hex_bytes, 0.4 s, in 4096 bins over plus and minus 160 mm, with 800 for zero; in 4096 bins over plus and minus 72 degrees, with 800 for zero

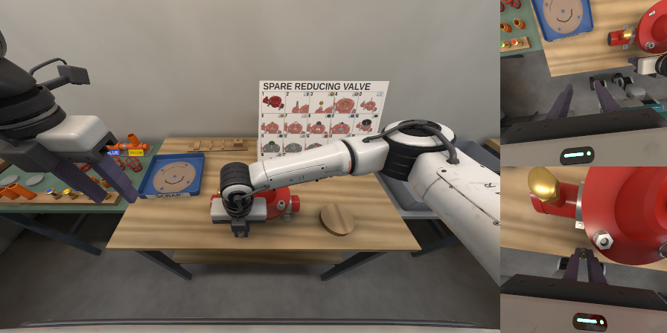R -27 516 193, 0 100 0, 100 0 1, 18. L -270 286 180, 0 100 0, 100 0 0, 55. Base. Head 0 48. Camera 563, 0 74 67, 100 0 0

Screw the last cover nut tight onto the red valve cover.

8217FA3C58058077CFFF7800800800800800800926800800800800800
